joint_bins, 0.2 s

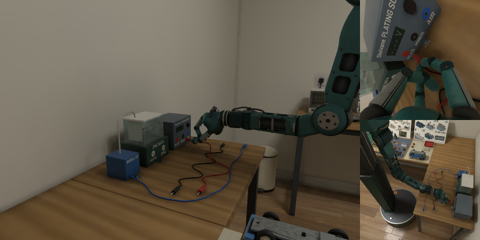R joints 29 1 87 -90 17 -91, 557 -196 49, 72 -16 -67, -65 15 -74, 16, tips 0 29 105, 9 5 150, -8 5 151. Torso joints 703. Base. Camera 373 749 354, 24 -94 -23, -97 -25 -1

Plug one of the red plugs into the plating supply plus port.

128 128 131 113 131 152 2 128 128 128 128 128 128 128 128 128 128 128 128 128
